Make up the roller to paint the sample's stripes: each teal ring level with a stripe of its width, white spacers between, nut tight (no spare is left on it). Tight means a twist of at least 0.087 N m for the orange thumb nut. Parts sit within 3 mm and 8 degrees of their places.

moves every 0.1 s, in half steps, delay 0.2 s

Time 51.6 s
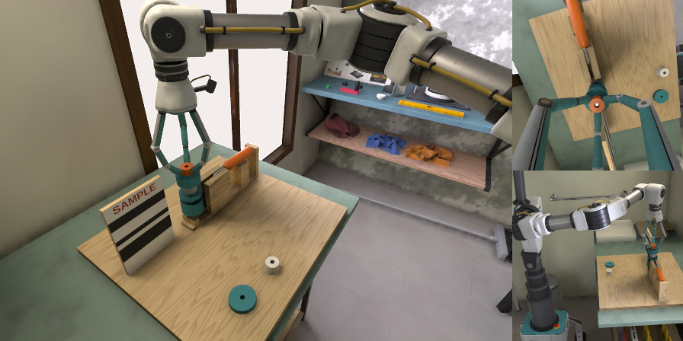C535 R465589377500600500508500400026t500480698i516509699m483510698e557521379

R498500498500646500500e495484493
R498498498500646500500
R498498498500646500500e495482493
R498498498500646500500
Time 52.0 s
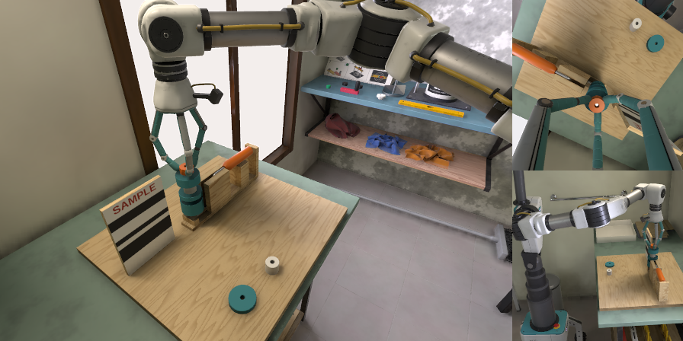C535 R464589378500600500434500425026t500480698i516509698m483510698e557519378

R500498498500646500500
R500498498500646500500e496482491
R500498500500646500500
R500498500500646500500
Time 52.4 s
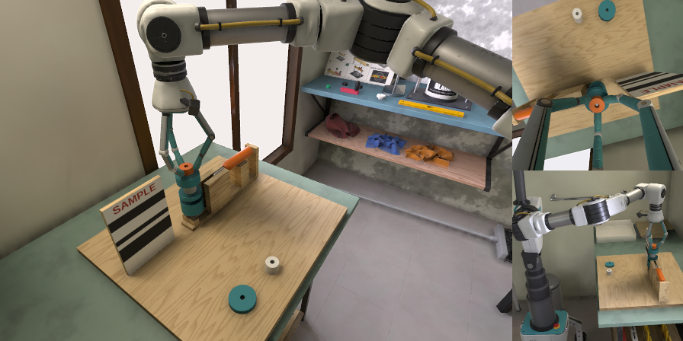C535 R464589378500600500401500486026t500480698i516509699m483510698e557516377

R502498500500646500500e496482491
R502498500500646500500
R504498501500648500500e498478489
R502498498500648500500
